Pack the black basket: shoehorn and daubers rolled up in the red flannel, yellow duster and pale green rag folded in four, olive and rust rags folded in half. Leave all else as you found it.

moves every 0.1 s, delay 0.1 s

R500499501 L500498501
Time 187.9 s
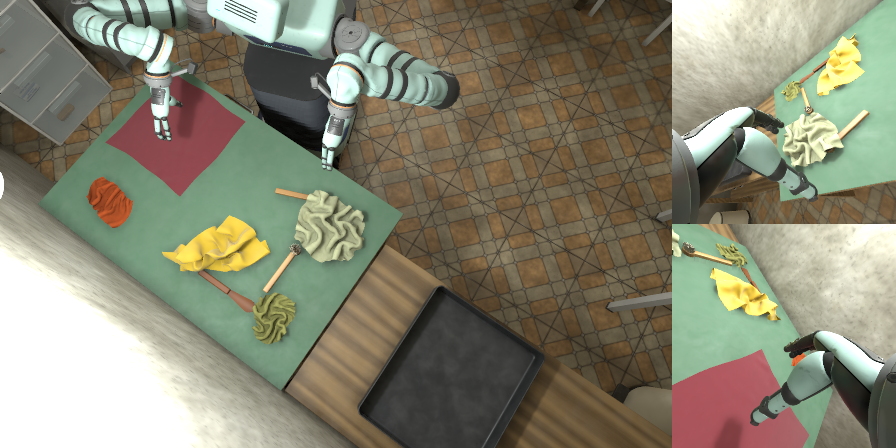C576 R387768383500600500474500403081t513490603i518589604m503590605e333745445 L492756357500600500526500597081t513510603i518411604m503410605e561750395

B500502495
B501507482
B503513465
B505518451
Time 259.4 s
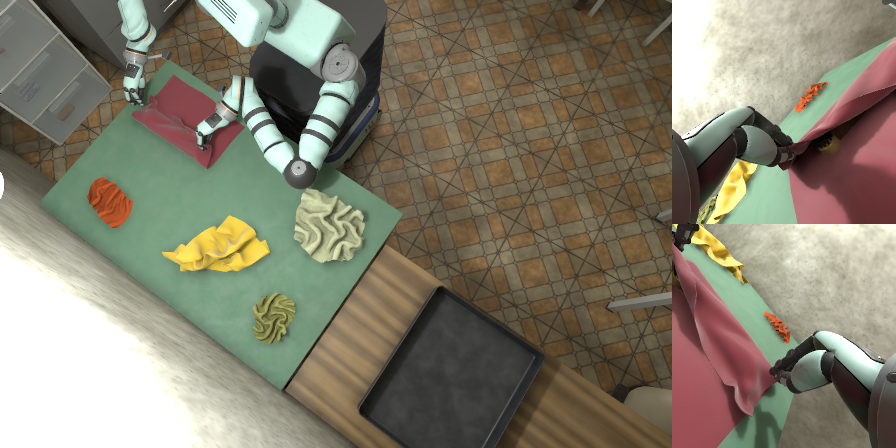C576 R346802417488593464471462412000t511539601i519539604m503540604e345748523 L397802382465587465561550561000t510465604i518460605m502458608e472780352

hold
Rt498498500
Ri501503501
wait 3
Rt498498500i501501500m500502501
hold
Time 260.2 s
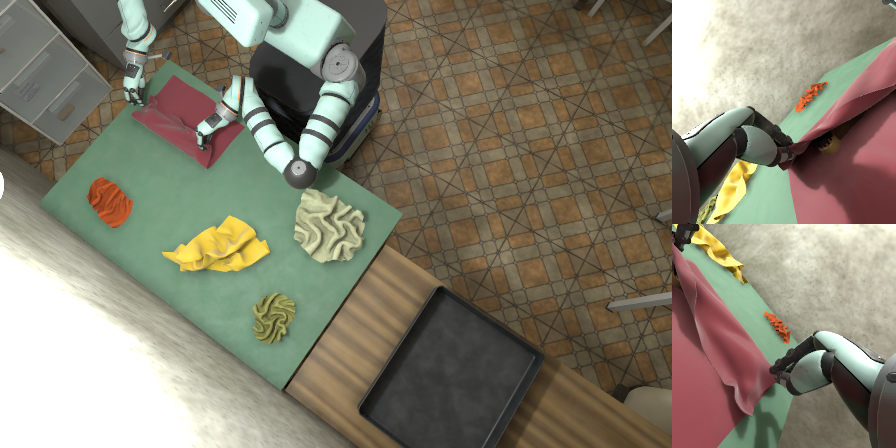C576 R346802417488593464471462412000t511539601i520542605m502540605e345748523 L397802382465587465561550561000t510465604i518460605m502458608e472780352

hold
hold
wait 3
L504501502501501499500
Rt499499501i500502501 L506503504502501497500
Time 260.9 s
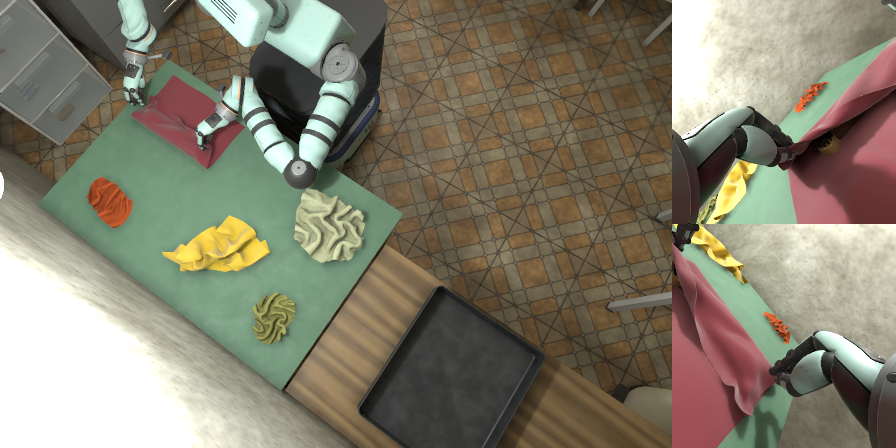C576 R346802417488593464471462412000t510538601i520539605m502542606e345748523 L397802382465587465561550561000t510465604i518460605m502458608e472780352

Rm500499500 L507504504503500497500
Rt499500501 L507504504503500497500
L506504504503500497500
Rm501499499 L505503504
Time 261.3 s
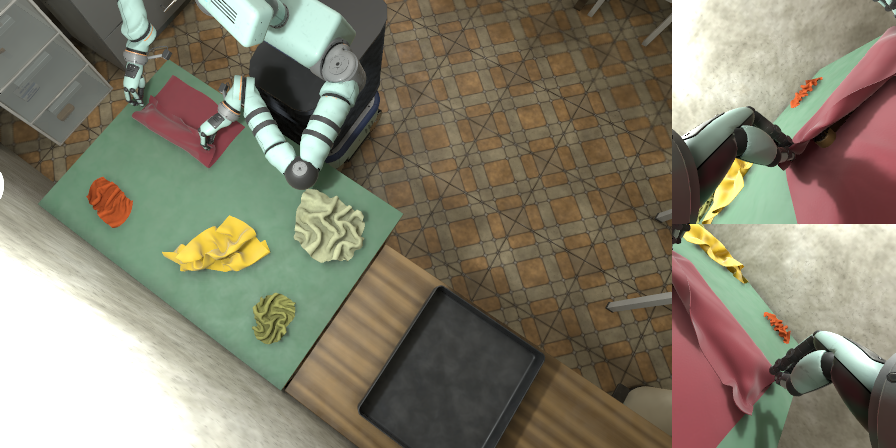C576 R346802417488593464471462412000t510538601i520541605m502542606e345748523 L400805384469590469564544563000t510465604i518460605m502458608e472781352

L504501503501500499500
hold
Ri499499500
hold
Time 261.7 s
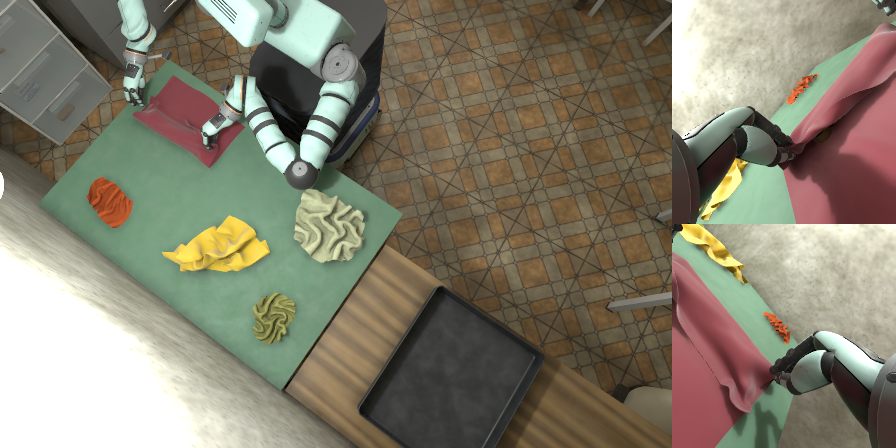C576 R346802417488593464471462412000t510538602i519541605m502543606e345748523 L400806384470591470564542564000t510465604i518460605m502458608e472781352

hold
Li496522487
Rt499493501i501505501m500504500 Lt506477488i498513493m502507494
Rt499482502i501516503m499516502 Lt504499498i500494500m501491499
Rt499475502i500524502m500520501 Lt503516500i500482501m500481499
Rt500480501m500519500 Lt503519501i500479500m499486499
Rt501488500i499515499m501511498 Lt502519501i499482500m500488499
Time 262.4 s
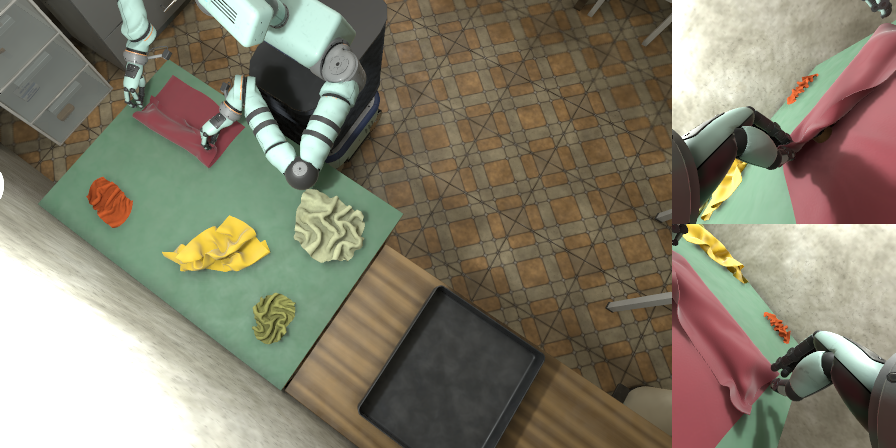C576 R346802417488593464471462412025t509520604i520556608m502558607e345748523 L400806384470591470564542564010t512470604i518450605m503446607e472781352

Rt502495500i499507498 Lt500508500i499492500m500496499
Lt500502500i500499500
Rt502500500
hold
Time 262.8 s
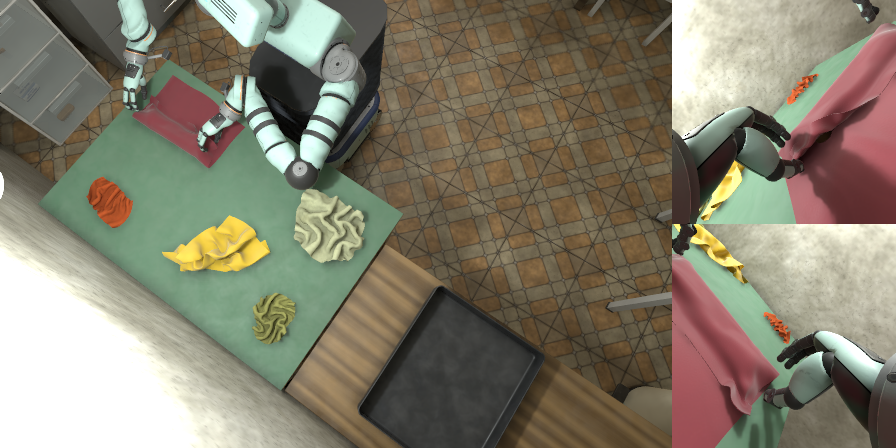C576 R346802417488593464471462412041t511512604i519566606m503566605e345748523 L400806384470591470564542564030t513482605i518439605m503439605e472781352

hold
Rt501500501i499499500
hold
Rt501501501m501500500
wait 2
R500492499506501498500 L504497504502500498500
R500486499512502496500 L507494507505500495500
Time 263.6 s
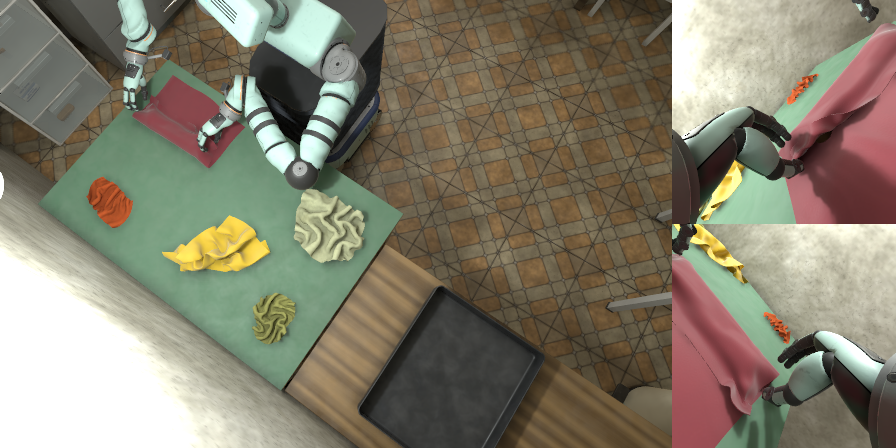C576 R346801416489594468470466411040t512513605i518565606m504566605e344749523 L401806385471591471565541564030t513482605i518439605m503439605e472780352

R504483500514502495500 L507488507507499493500
R506482500514502496500 L506483506508499492500
R508483501512501496500 L504480504509500491500
R509485501511500496500 L503478503510500491500
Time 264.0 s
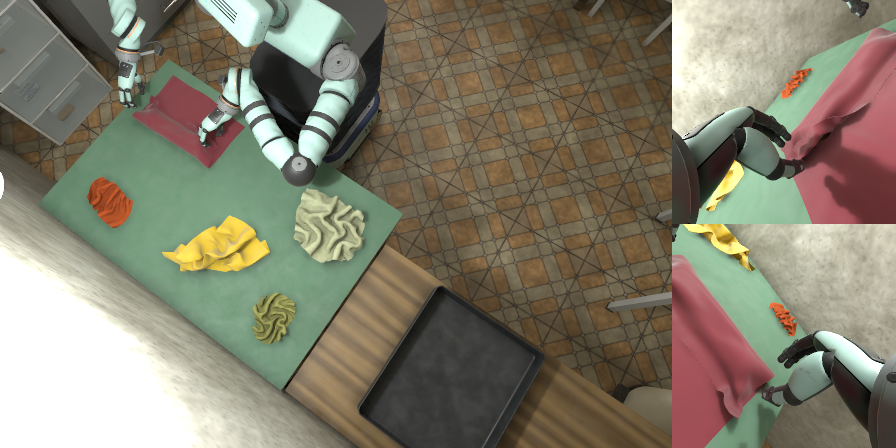C576 R348794417496599487466487407040t512513605i518565606m504566605e339755517 L403800387483597482569525568030t513482605i518439605m503439605e471771352

R509486501510500497500 L502477502509500491500
R508487501509500497500 L502479502508500492500
R505491501 L502487501505500495500
hold
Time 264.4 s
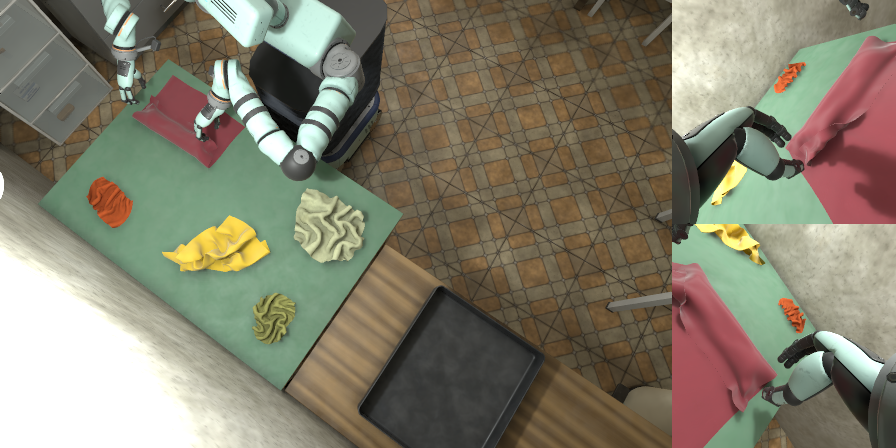C576 R351790418500600499466499406040t512513605i518565606m504566605e336759510 L404792388494600494570509571030t513482605i518439605m503439605e472763352

R501498501501500500500 L501498501
hold
hold
B499499500
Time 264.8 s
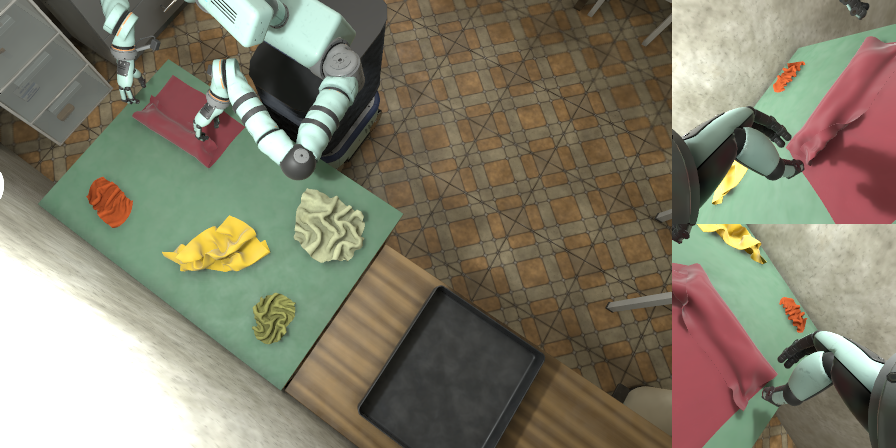C576 R351790418500600500466500406040t512513605i518565606m504566605e336759509 L404792388494600494570509571030t513482605i518439605m503439605e472763352

B495492500
B489481501
R500498504499500500500 B481468502
B475459502
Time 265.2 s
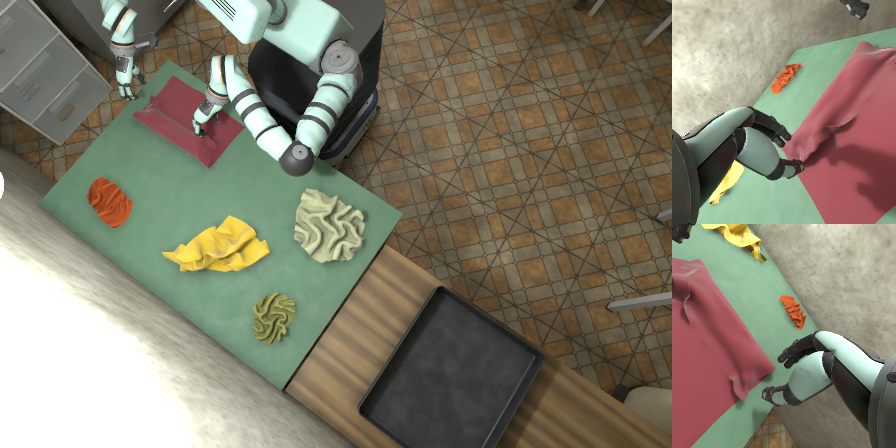C576 R348790425500600501466501406040t512513605i518565606m504566605e332759518 L401793396494600494570509571030t513482605i518439605m503439605e468763361

B472454501
B473455501
B476460502
B481469501
